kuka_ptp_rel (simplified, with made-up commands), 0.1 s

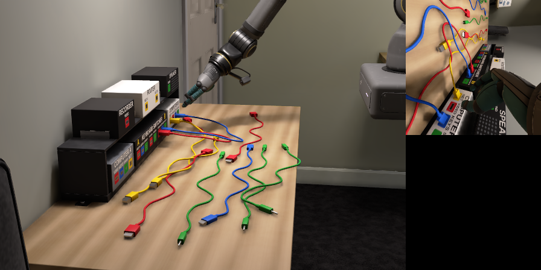R joints 23 56 10 90 -92 -37 -13, 615 -19 843, 68 -7 -73, 13 99 2, 16, tips 13 19 104, 13 59 105, 5 36 62. Torso joints 580. Base. Camera 320 1387 1165, 17 -95 -28, -98 -18 -1

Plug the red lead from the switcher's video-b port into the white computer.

PTP_REL {A1 0.71, A2 -0.69, A3 0.67, A4 1.61, A5 5.81, A6 2.21, A7 -3.38}
GRIP(16.3)
